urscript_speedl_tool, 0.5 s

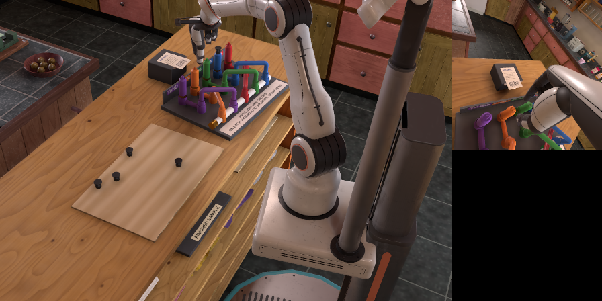R -53 1046 1731, 0 100 2, -24 -1 97, 20, tips 21 37 177, 22 95 178, 9 62 105, -14 58 93, -30 56 84. Base. Camera 1234, 3 65 76, 100 -5 0

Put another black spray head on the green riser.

speedl(in_tool([0.172, -0.174, 0.017, 0.01, 0.00, -0.03]), a=5)
rq_move(216)
set_thumb([0.000, 0.000, 0.000])
set_index([0.000, 0.000, 0.000])
set_middle([0.000, 0.000, 0.000])
set_ring([0.000, 0.000, 0.000])
set_little([0.000, 0.000, 0.000])
set_base([0.000, 0.000, 0.000])
